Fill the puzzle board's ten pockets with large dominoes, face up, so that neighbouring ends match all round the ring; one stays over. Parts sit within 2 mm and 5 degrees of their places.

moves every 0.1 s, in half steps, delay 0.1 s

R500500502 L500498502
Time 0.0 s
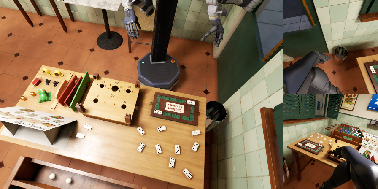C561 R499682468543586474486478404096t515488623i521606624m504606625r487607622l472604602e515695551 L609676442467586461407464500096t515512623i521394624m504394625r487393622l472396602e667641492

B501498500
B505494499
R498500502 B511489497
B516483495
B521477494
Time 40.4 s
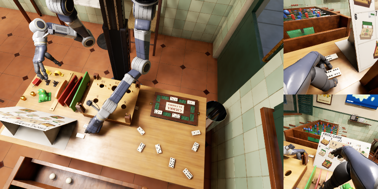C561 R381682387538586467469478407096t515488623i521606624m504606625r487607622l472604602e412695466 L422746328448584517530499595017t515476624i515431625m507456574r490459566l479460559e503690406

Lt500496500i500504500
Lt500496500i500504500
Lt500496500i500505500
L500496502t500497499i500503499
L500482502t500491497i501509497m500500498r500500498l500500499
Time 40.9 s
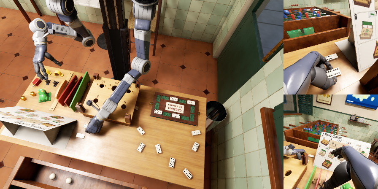C561 R381682387538586467469478407096t515488623i521606624m504606625r487607622l472604602e412695466 L422746328448584517530499595011t515472625i515435626m507456574r490459566l479460559e504690406

L502464502t501484495i502515495m500500497r500500497l500500497
L506440501t502483495i503516495l501500497e514502502
L508422501500498500500m500500497r500500497e516500503
L514408502500496500500m500500497r500500497l501499498
L523400506500494500500m500500497l500500498
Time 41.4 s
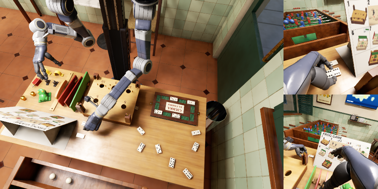C561 R381682387538586467469478407096t515488623i521606624m504606625r487607622l472604602e412695466 L424729328448584516528500596009t515471624i516436625m507456570r490460562l479460556e506691407

L537398506500490500500m500500497r500500497l500500498
L549404508500488500500m500500497l500500498
L563414509500484500500m500500497r500500497l500499498
L573424510500480498500
L585436512500476498500m500500497r499499498l500499498
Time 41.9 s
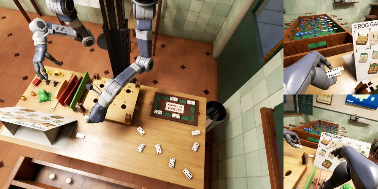C561 R381682387538586467469478407096t515488623i521606624m504606625r487607622l472604602e412695466 L438704330447584508514500599009t515471624i516436625m507456566r491460558l479459553e510693412

L593448513500474500500
L599462514502472500500
L601472515502472498500m500499499r500499499l500499499
L605480515500472498500
L607488514500470498500
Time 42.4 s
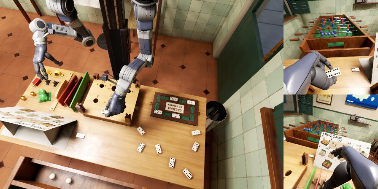C561 R381682387538586467469478407096t515488623i521606624m504606625r487607622l472604602e412695466 L465694333447584493488500599010t515471624i516436625m507455563r490458556l478458551e511696424

L607494514502470498500r500498499
L605498515502470498500
L605500515500470498500
L605500515500470498500
L605500515502470498500
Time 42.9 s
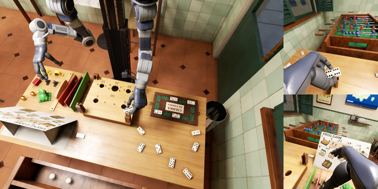C561 R381682387538586467469478407096t515488623i521606624m504606625r487607622l472604602e412695466 L494693336452585479460500592010t515471624i516436625m507455563r490457556l478458551e510698434

L605500513502470498500
L605500513500468498500
L605500515500468498500
L605500515500470498500
L605498513500470498500
